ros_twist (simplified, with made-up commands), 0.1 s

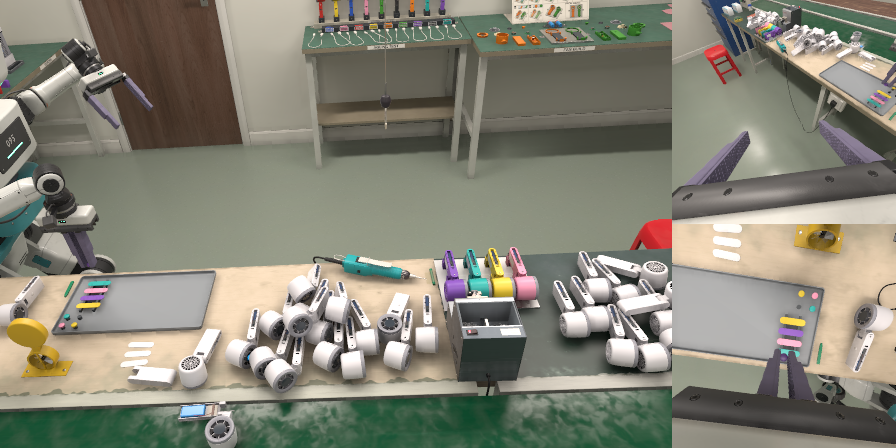R 454 -389 868, 0 0 -100, -100 4 0, 13. L 492 111 1045, 60 -38 -71, -54 -84 0, 128. Base. Camera 1127 -1452 1752, -1 79 -61, 100 -4 -6

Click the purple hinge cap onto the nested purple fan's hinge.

right_twist: {linear: {x: 0.000, y: 0.000, z: 0.000}, angular: {x: 0.00, y: 0.00, z: 0.00}}
right_gripper: {position: 0.010}
left_twist: {linear: {x: 0.000, y: 0.000, z: 0.000}, angular: {x: 0.00, y: 0.00, z: 0.00}}
left_gripper: {position: 0.128}
cmd_vel: {linear: {x: 0.100, y: 0.000}, angular: {z: 0.00}}
